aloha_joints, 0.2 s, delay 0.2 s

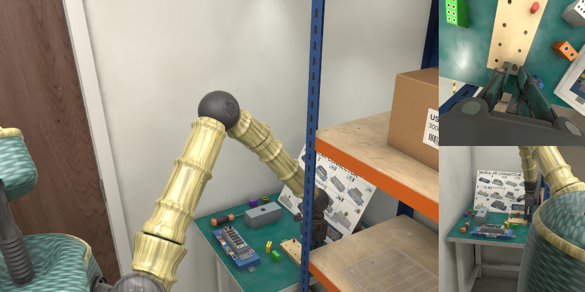R joints 137 23 -52 104 38 -38 76, 466 -762 38, 0 1 -100, 34 -94 -1, 18. Torso joints 562. Camera -611 -378 1009, 90 -6 -43, -10 -99 -6
[2.383, 0.404, -0.907, 1.822, 0.655, -0.659, 1.331, 0.16, 0.562]

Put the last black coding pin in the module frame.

[2.380, 0.398, -0.906, 1.827, 0.658, -0.654, 1.336, 0.16, 0.562]
